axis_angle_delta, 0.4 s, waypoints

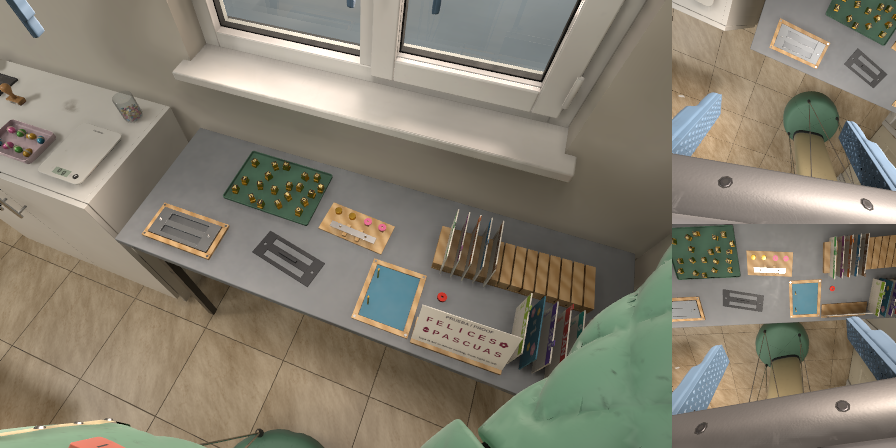R 764 -192 1454, 0 0 -100, 0 -100 0, 110. L 680 425 1415, 0 0 -100, 0 -100 0, 110. Base. Camera 192 -242 1783, 50 14 -85, 20 -98 -4

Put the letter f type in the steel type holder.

right position: -0.1 0.1 0.1
left position: -0.1 0.1 0.0; rotation: -0.16 -0.99 -0.03 0.1
base: 4.8 3.8 3.6
